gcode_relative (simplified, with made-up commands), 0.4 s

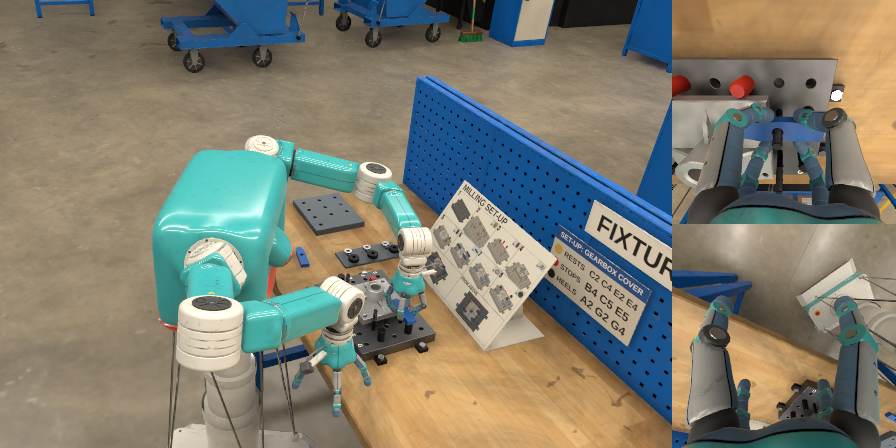R 289 -357 166, -1 0 -100, -17 98 0, 126, tips 0 -73 123, 72 0 123, 0 72 123, -72 0 123. L 459 -3 76, 0 0 -100, 96 -29 0, 33, tips 0 23 122, 23 0 122, 0 -24 122, -24 0 123. Base. Camera 287 -1224 1079, -1 85 -53, 100 5 6

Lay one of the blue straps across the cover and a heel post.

T2 G91 G1 X-0.2 Y-0.9 Z0.9 A0.0 B0.0 C0.0 S34.1
T2 M100 (thumb) 0.0 16.6 7.8
T2 M100 (index) 22.2 0.0 10.0
T2 M100 (middle) 2.0 -23.1 11.0
T2 M100 (ring) -24.8 0.0 11.6
